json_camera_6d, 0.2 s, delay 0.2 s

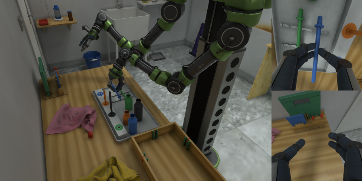R -372 -302 1357, -68 69 26, -27 -56 78, 56, tips 0 -37 145, 12 36 147, -12 36 147. L -129 -6 1240, -6 86 51, -85 23 -48, 4, tips 0 11 144, 12 -10 147, -12 -10 147. Base. Camera 786, 0 -81 -58
{"right": {"position": [-0.372, -0.302, 1.357], "rotation": [-0.686, -0.460, -0.563, -0.270, -0.558, 0.785], "gripper": 0.056, "thumb": [0.000, -0.037, 0.145], "index": [0.012, 0.036, 0.147], "middle": [-0.012, 0.036, 0.147]}, "left": {"position": [-0.129, -0.006, 1.240], "rotation": [0.528, 0.466, -0.710, -0.847, 0.228, -0.480], "gripper": 0.004, "thumb": [0.000, 0.011, 0.144], "index": [0.012, -0.010, 0.147], "middle": [-0.012, -0.010, 0.147]}, "base": [0.000, 0.000, 0.000]}

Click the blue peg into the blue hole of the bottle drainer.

{"right": {"position": [-0.372, -0.302, 1.357], "rotation": [-0.687, -0.459, -0.564, -0.270, -0.559, 0.784], "gripper": 0.057, "thumb": [0.000, -0.037, 0.146], "index": [0.012, 0.037, 0.147], "middle": [-0.012, 0.037, 0.147]}, "left": {"position": [-0.168, -0.034, 1.221], "rotation": [0.635, 0.720, -0.280, -0.639, 0.285, -0.715], "gripper": 0.000, "thumb": [0.000, -0.010, 0.134], "index": [0.012, 0.009, 0.137], "middle": [-0.012, 0.008, 0.138]}, "base": [0.000, 0.000, 0.000]}
